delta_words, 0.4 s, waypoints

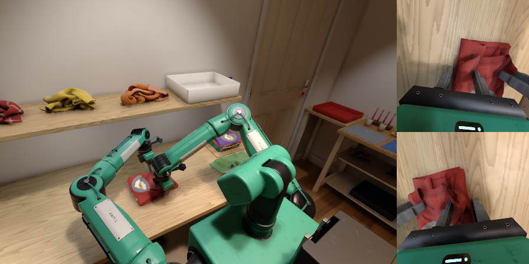R -118 725 683, -3 95 31, 58 27 -77, 46. L -194 723 798, 27 95 -15, 50 -28 -82, 46. Base. Camera 757, 3 51 86, 100 -7 0

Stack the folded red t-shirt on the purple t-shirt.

R left 1 down 11 away 1 tipaway 0 L down 12 near 1 tipaway 0 B500500500
